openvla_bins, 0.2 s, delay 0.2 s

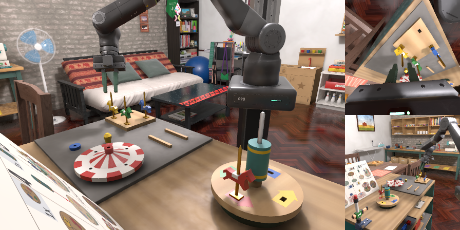R -229 -95 835, 5 99 -9, 100 -5 6, 27. Base. Camera 325, -3 -94 -34

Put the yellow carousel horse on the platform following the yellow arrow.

128 130 128 128 128 128 62 128 128 128
